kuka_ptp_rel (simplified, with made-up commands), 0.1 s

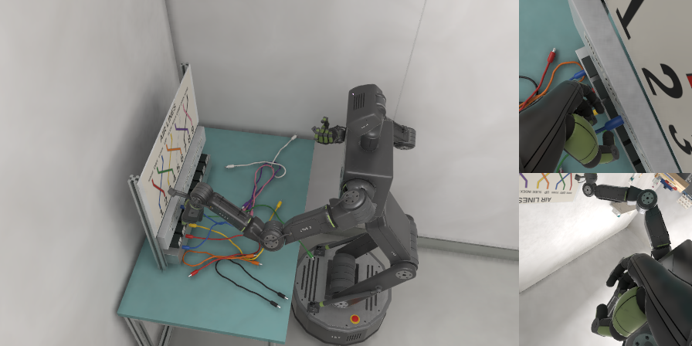R joints -49 21 19 131 -14 75 -102, 201 -234 317, 16 10 98, 31 94 -15, 17, tips 17 24 107, 17 69 108, 6 44 74, -10 40 66, -21 39 59. L joints 61 16 -26 63 35 -93 116, 681 175 178, 37 -69 -62, -11 -70 71, 17, tips 16 -25 107, 17 -69 107, 7 -44 74, -10 -40 66, -21 -39 60. Torso joints 454. Base. Camera 179 1235 1746, 12 -63 -77, -99 -17 -2

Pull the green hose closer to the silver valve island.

R: GRIP(17.5)
L: PTP_REL {A1 -0.98, A2 1.61, A3 -0.78, A4 3.80, A5 0.33, A6 -0.69, A7 -3.32}
L: GRIP(17.3)
